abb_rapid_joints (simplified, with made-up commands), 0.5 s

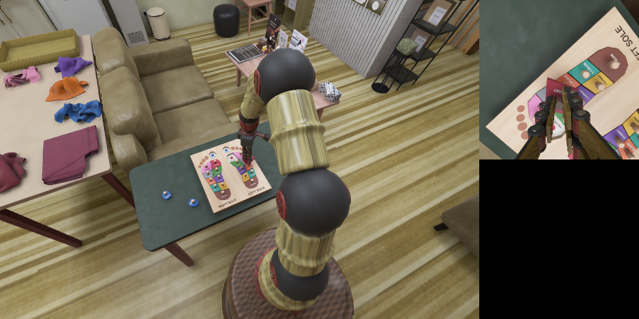R joints 20 20 38 90 -1 32 -64, 547 -188 105, -1 -1 -100, -70 71 0, 10. Torso joints 287. Base. Camera 40 153 967, 49 -28 -83, -50 -87 0
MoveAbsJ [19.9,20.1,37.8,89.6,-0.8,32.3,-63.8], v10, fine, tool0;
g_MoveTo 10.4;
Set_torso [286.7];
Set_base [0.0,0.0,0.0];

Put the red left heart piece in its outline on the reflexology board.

MoveAbsJ [13.5,27.7,34.9,81.0,-0.4,36.5,-29.3], v200, fine, tool0;
g_MoveTo 6.2;
Set_base [0.0,0.2,0.0];
